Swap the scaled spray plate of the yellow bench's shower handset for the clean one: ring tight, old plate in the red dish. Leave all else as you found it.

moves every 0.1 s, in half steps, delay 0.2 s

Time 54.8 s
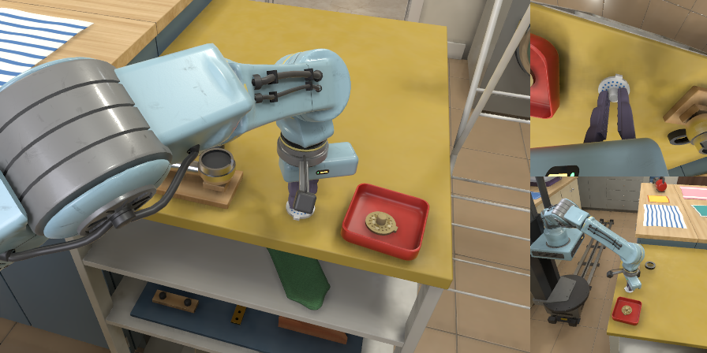C542 R515624376500600500402500481013e470549313

R500500500500500500496
hold
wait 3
R500484500500496500500
R497466501500490500500
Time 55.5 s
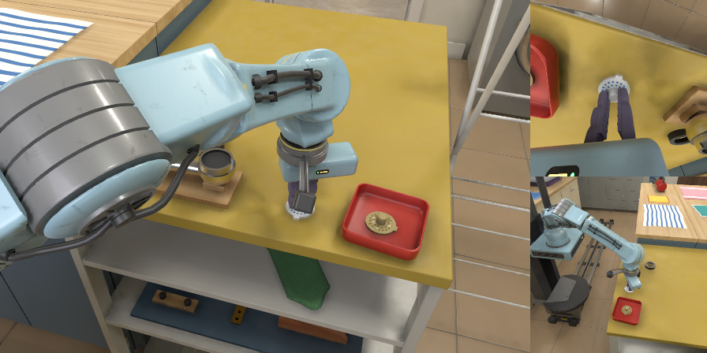C542 R515624376500600500402500481012e470549313

R492442503500474500500
R487426505500456500500
R473420510500436500500
R456426514500418500500e481460489
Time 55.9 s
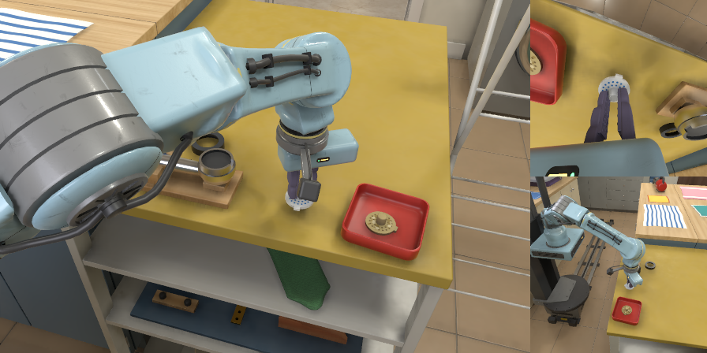C542 R514615377500600500405500467012e467543312

R437452521499406502500
R426478520499402502500
R420494524501400503500
R423498523502404501500
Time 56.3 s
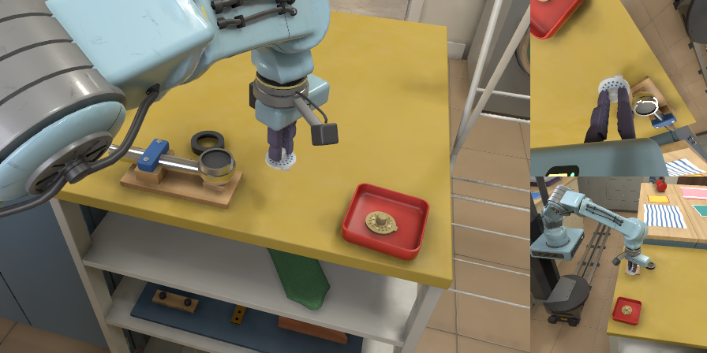C542 R503602380500600500443500418012e463535310

R434504522502418501500e495492497
R448508516499436502500e501500498
R470518508499458502500
R489522504500478500500
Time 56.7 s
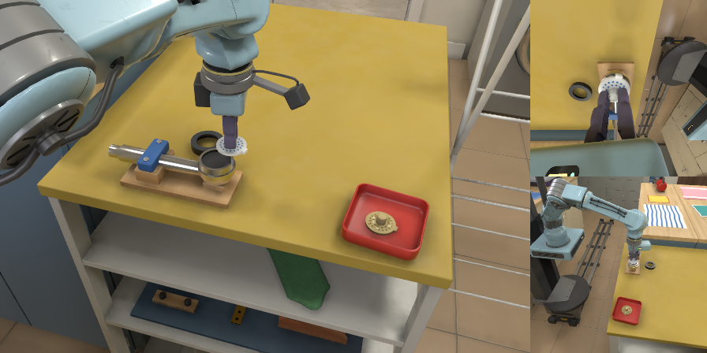C542 R487602385500600500506500400012e461532310

R497516501500490500500
R500506500
hold
hold
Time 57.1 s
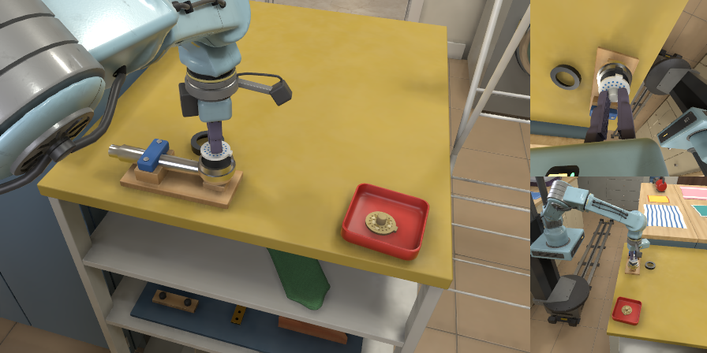C542 R485605385500600500523500403012e462533310

hold
hold
R503500499
hold
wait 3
